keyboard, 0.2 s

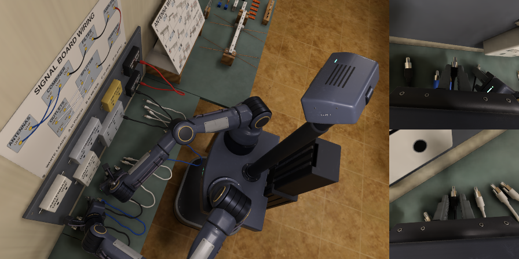R -208 1169 268, -39 82 42, 74 0 68, 22. L -258 1122 152, -31 71 64, 42 -50 76, 12. Base. Camera 1985, 14 91 40, 99 -15 0

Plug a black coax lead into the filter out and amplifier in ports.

R> a1 e1 x22 L> x12
